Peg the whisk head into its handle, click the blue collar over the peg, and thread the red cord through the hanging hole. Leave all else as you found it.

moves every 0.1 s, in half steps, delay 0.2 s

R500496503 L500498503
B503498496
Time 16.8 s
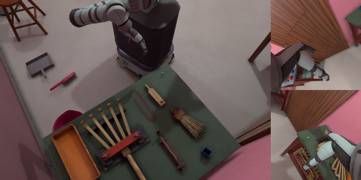C565 R493702400500600500578500438081t513490603i518589604m503590605e416693442 L595659440500600500422500562080t513510603i518411604m503410605e606642519

B509493485
L500498500 B518487472
B527480459
B534474447
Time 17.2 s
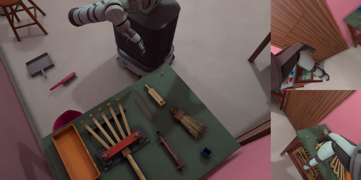C565 R488701397500600500576500435081t513490603i518589604m503590605e413693441 L592658433500600500424500566080t513510603i518411604m503410605e606642509

B539470438
B542466432
B544464428
B544465428
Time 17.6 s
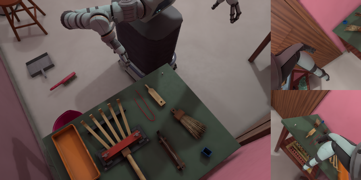C565 R467702379500600500562500422081t513490603i518589604m503590605e402693438 L576659395500600500438499578080t513510603i518411604m503410605e604642469

B542467432
B539469438
B534474447
B527480458
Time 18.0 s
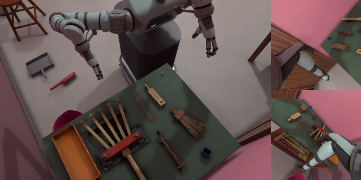C565 R439702366500600500544500410081t513490603i518589604m503590605e388694438 L549659359500600501456500590080t513510603i518411604m503410605e593642426

B519486470
B510492484
hold
hold
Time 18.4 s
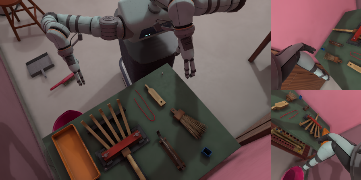C565 R425702362500600501535500406081t513490603i518589604m503590605e382693439 L534659344500600501465500593080t513510603i518411604m503410605e585641407

hold
hold
hold
hold
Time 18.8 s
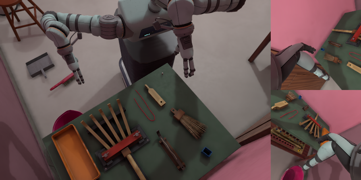C565 R426702363500600500536500407081t513490603i518589604m503590605e382693438 L534659345500600500465500594080t513510603i518411604m503410605e584642406

hold
hold
R503496503
R506500500500496497500
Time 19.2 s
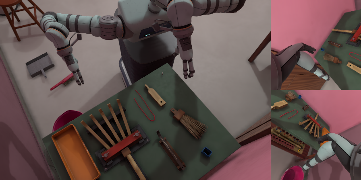C565 R426702363500600500536500407081t513490603i518589604m503590605e382693438 L534659345500600500465500593080t513510603i518411604m503410605e584642406

R513502496500492494500
R520504492499486490500
R530508491497480486500e498532466
R538508488496474482500e498540460
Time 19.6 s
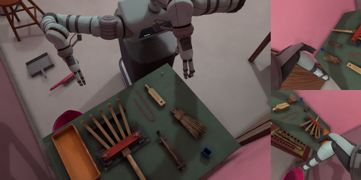C565 R428703362503600500540499408081t513490603i518589604m503590605e382694437 L534659345500600500465500593080t513510603i518411604m503410605e584642406

R548508484495468477500e501540452
R560506482493462476500e501548443
R568502482491458476500e506546434
R575500480491456476500e512544425
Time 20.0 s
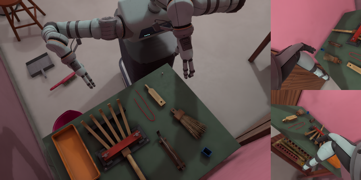C565 R438705358518598500558489419081t513490603i518589604m503590605e381702429 L534659345500600500465500593080t513510603i518411604m503410605e584642406

R582498482489454477500e516546418
R587494486486452480500e522536416
R589498492485452484500e527532413 L501500504
R595496495483452488500e533522407
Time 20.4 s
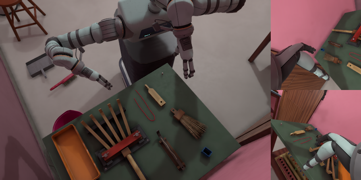C565 R458706353536593502581470449081t513490603i518589604m503590605e385714408 L534659345500600500464500593080t513510603i518411604m503410605e584642407

R596494499482452490500e540512406
R593490505480452494500e543500409
R589490512479454498500e544488413
R585490516476456501500e547478419
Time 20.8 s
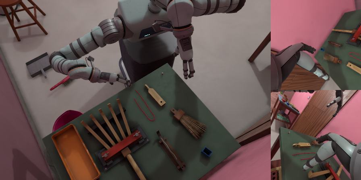C565 R476705351541591505590460482081t513490603i518589604m503590605e390716393 L534659345500600500464500593080t513510603i518411604m503410605e584642406

R579492519476460504500e550470425
R569494520476462507500e545462435
R559496518476466509500e541456444
R549498514477470511500e539452454
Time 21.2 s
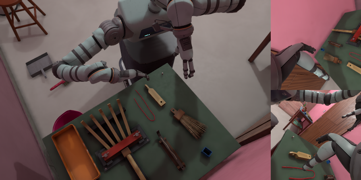C565 R496704355536593501591464523081t513490603i518589604m503590605e402708371 L534659345500600500464500593080t513510603i518411604m503410605e584642407

R539498512477474511500e535452464
R532498511477478511500e530454471
R525498506477480511500e526452478
R518496502480482511500e523454484
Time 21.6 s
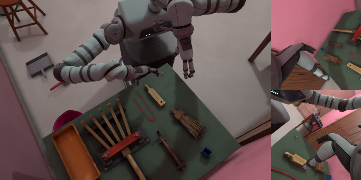C565 R505705356528595491586479547081t513490603i518589604m503590605e410696363 L534659345500600500464500593080t513510603i518411604m503410605e584642407

R513494502484486510500e516458490
R508494500486490508500e511464495
R506496500486492505500e513472496
R503496500489494505500e507476499
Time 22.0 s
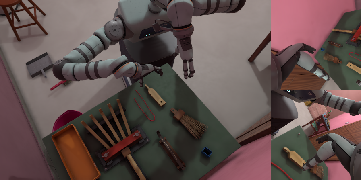C565 R508704356522596481581492558081t513490603i518589604m503590605e413686361 L534659345500600500464500593080t513510603i518411604m503410605e584642407

R503494500491496505500
R503494500494496503500e506488497
hold
R500496503
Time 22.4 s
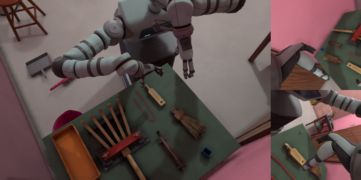C565 R508704355520595476579499562081t513490603i518589604m503590605e414682361 L534659345500600500464500593080t513510603i518411604m503410605e584642407

hold
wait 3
R501496504
R503494506
hold
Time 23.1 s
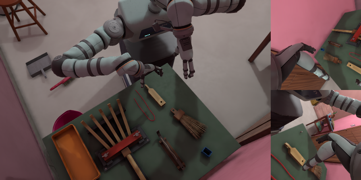C565 R508704355520595476579499562081t513490603i518589604m503590605e414681361 L534659345500600500464500593080t513510603i518411604m503410605e584642407

hold
R504502499t500501500i500499500m500499500 L506516494501510504500t500499500i500501500m500501500
R507510496499500501500t500506501i500494501m500493500 L510540485501522510500t500494501i500506501m500507500
R512518489t500511501i500489501m500488500 L519566474501532516500t500489501i500511501m500512500
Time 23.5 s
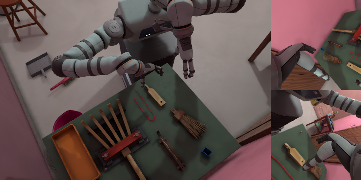C565 R508704355520595476579499562081t513490603i518589604m503590605e415681361 L534659345500600500466499594080t513510603i518411604m503410605e586643406

R514520486t500515501i500486501m500488500 L525582465502540520500t500492501i500512501m500512500
R517526483t500513500i500488500m500488500 L525592462504546521500t500494500i500505500m500505500
R519530482t500502500i500501500m500499500 L524598461505550523500t500495500i500504500m500504500
R520532481t500509500i500495500m500496500 L525600460504550524500
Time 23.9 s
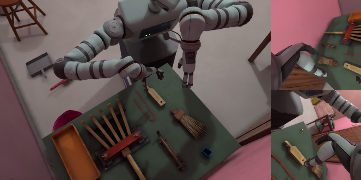C565 R511708352520595476579500562062t513502605i518576606m503578605e417684358 L538676338488599504492495600065t513501605i518423606m503422605e600663398

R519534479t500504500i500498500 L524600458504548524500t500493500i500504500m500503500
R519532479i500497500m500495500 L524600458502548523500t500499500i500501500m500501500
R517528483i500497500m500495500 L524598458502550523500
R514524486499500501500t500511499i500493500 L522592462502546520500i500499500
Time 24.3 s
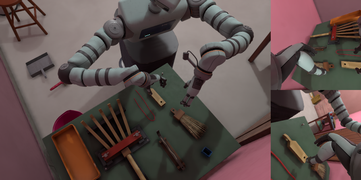C565 R515716347519595476579500562051t513509605i518572606m503573605e420688356 L542696329475596514526493596058t513496605i518426606m504425605e606683394

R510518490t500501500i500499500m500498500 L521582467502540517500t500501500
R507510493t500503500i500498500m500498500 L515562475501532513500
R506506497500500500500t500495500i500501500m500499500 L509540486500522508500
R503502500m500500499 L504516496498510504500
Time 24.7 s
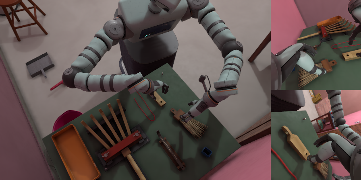C565 R518722343519595475578501562041t513514604i518568606m504569605e424693353 L547718320467590528561498580058t513496605i518426606m504425605e599703390

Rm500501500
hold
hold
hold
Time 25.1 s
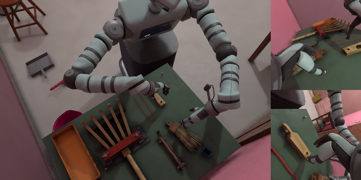C565 R518723343519595475578500562045t513510604i518568606m504569605e424693353 L547722318466589530566500575058t513496605i518426606m504425605e597704390

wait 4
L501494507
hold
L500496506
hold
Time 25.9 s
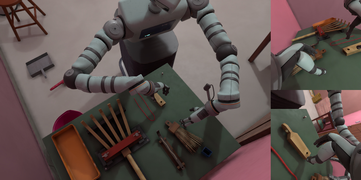C565 R518723343519595475578500562046t513510604i518568606m504569605e424693353 L547722319466589530566500575058t513496605i518426606m504425605e597704390

hold
L501496504
R504496504 B501500499
R508496509500498500500 B503501495
R512498513500496500500 B505502490
R517498517500494500500 B507502486
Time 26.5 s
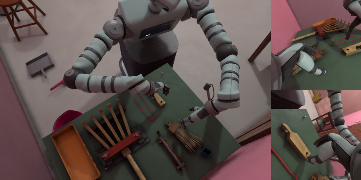C565 R519723343519595475579500562046t513510604i518568606m504569605e424693353 L547722318466589530566500575058t513496605i518426606m504425605e597704390

R521496522500492500500 B509502483
R519498523500492500500 B510503482
R519498523500494500500 B510503482
R518496522500494500500 B509503483
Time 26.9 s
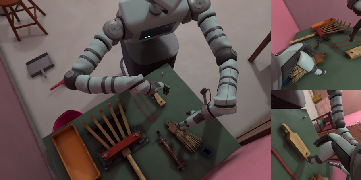C565 R519723343519595476578500562046t513510604i518568606m504569605e424694352 L541722313468589532570500571058t513496605i518426606m504425605e595704381

R515496519500494500500 B508502486
R510496513 B505502491
R504496507 B502501496
hold
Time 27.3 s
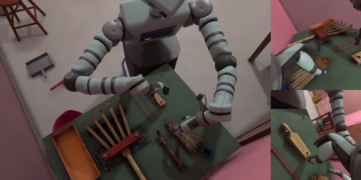C565 R518723342519595476579500562046t513510604i518568606m504569605e424694351 L537722308469589533573500568058t513496605i518426606m504425605e593704375

hold
hold
hold
R501512501501500501500 L514500486499492499500
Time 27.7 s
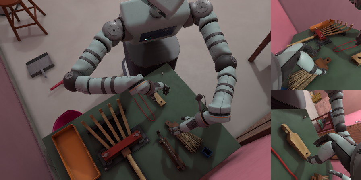C565 R518723343519595476579500562046t513510604i518568606m504569605e424694351 L536722309469589533573500568058t513496605i518426606m504425605e593704374

R501526501503500503500 L523506472496484498500
R501534501503500503500 L519526476497486500500
R503538503 L512544489499492499500
R501534501 L506546497499496499500
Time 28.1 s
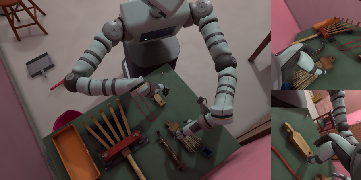C565 R518728343517596477579500562046t513510604i518568606m504569605e424697350 L540725304467590529567500574058t513496605i518426606m504425605e593704374

R500522503 L501536501
R500510503 L501520504
hold
hold
